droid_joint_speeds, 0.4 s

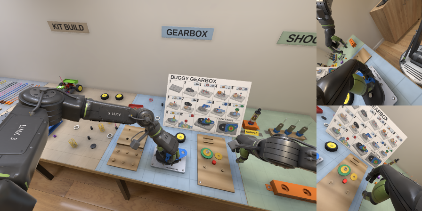R joints 92 61 -113 123 41 -61 80, 456 -234 114, -1 -1 -100, 100 0 -1, 30, tips 15 25 124, 24 69 126, 6 69 125, -10 40 66, -21 39 59. L joints 87 33 -113 97 -62 39 122, 412 42 66, 1 -1 -100, 21 98 -1, 9, tips 14 -35 124, 24 -58 125, 7 -60 124, -10 -42 56, -22 -41 51. Torso joints 447. Base. Camera 106 16 625, 74 16 -65, 21 -98 0

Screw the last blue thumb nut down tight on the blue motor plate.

[0.00, 0.00, 0.00, 0.00, 0.00, 0.00, 0.00, 0.69, 0.000, 0.000, 0.000, 0.000, 0.000, 0.000, 0.000, 0.000, 0.000, 0.000, 0.000, 0.000, 0.000, 0.000, 0.000, -0.18, -0.27, 0.27, -0.51, 0.29, 0.87, -1.11, 1.00, 0.005, -0.006, -0.003, -0.002, 0.005, -0.003, -0.002, 0.004, -0.003, 0.000, 0.000, 0.000, 0.000, 0.000, 0.000, 0.000, 0.000, 0.000, 0.000]
